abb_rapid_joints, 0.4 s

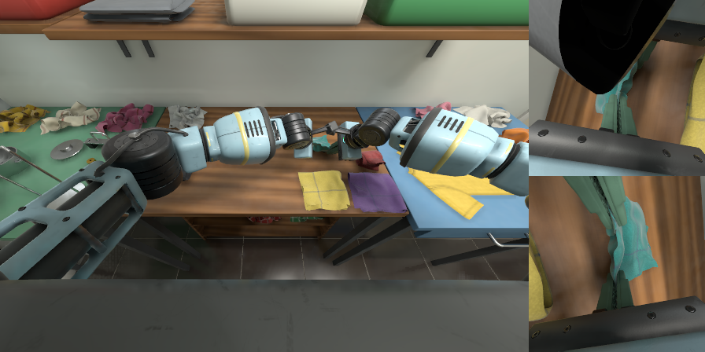R joints 106 46 -92 90 68 -51 -43, 645 -240 807, 46 20 -87, 88 0 47, 4. L joints 106 -4 -94 63 51 -45 -16, 646 -158 837, 55 -43 -72, -80 -1 -60, 3. Torso joints 379. Base. Head 0 54. Camera 197 0 1271, 58 0 -81, 0 -100 0
T_ROB_R: MoveAbsJ [106.2,46.2,-92.2,89.7,67.7,-50.8,-42.6], vmax, fine, tool0;
T_ROB_R: g_MoveTo 3.6;
T_ROB_L: MoveAbsJ [106.5,-3.6,-94.1,63.2,51.0,-45.4,-16.0], vmax, fine, tool0;
T_ROB_L: g_MoveTo 2.9;
Set_torso [379.3];
Set_base [0.0,0.0,0.0];
Set_head [0.1,54.4];

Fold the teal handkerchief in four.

T_ROB_R: MoveAbsJ [106.4,46.3,-92.3,90.2,66.8,-51.3,-41.8], vmax, fine, tool0;
T_ROB_R: g_MoveTo 0.0;
T_ROB_L: MoveAbsJ [106.6,-3.6,-94.0,63.1,51.5,-45.4,-16.3], vmax, fine, tool0;
T_ROB_L: g_MoveTo 0.0;
Set_head [0.0,54.3];
